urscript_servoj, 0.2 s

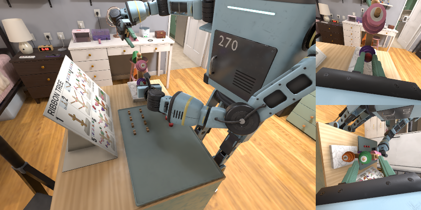R joints 83 83 -87 67 149 -106 -27, 325 -510 265, -17 87 -46, -12 45 89, 54. L joints 46 -8 -60 62 104 -46 95, 365 -263 123, -18 -96 -19, -98 20 -6, 20. Torso joints 510. Base. Camera 637 368 530, -39 -68 -62, -88 47 4
servoj([1.4424, 1.4430, -1.5219, 1.1668, 2.5996, -1.8581, -0.4783]) # right
rq_move(129) # right
servoj([0.8008, -0.1377, -1.0441, 1.0787, 1.8102, -0.8092, 1.6543]) # left
rq_move(209) # left
set_torso([0.510])
set_base([0.000, 0.000, 0.0000])

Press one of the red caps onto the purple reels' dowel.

servoj([1.4414, 1.4407, -1.5225, 1.1607, 2.5998, -1.8610, -0.4814]) # right
servoj([0.8011, -0.1663, -1.0413, 1.0380, 1.8105, -0.8079, 1.6334]) # left
rq_move(255) # left
